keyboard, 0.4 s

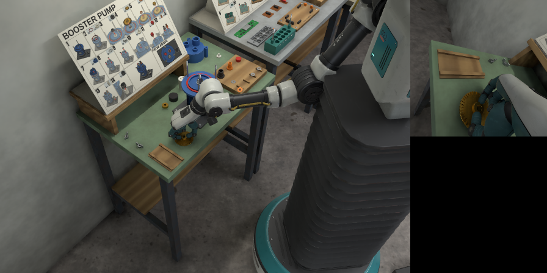R -80 1114 906, 0 100 0, -98 0 -20, 7, tips 18 31 106, 18 63 108, 7 44 64, -10 41 58, -21 40 52. Base. Camera 1898, 0 77 63, 100 0 0

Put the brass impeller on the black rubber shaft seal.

> a8 r59 w22 e3 x7 middle 0 1 -1
